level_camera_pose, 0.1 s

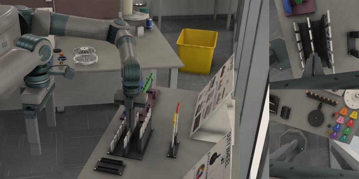R -245 588 840, 0 100 0, -9 0 -100, 128. L -2 841 1265, 0 100 -1, 97 0 -25, 4. Base. Camera 921, 1 46 89, 100 -2 0
R439647460500600500491500400128 L499710566500600499597500475004 B500500500

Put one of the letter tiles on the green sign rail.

L500698567500600499597500475000
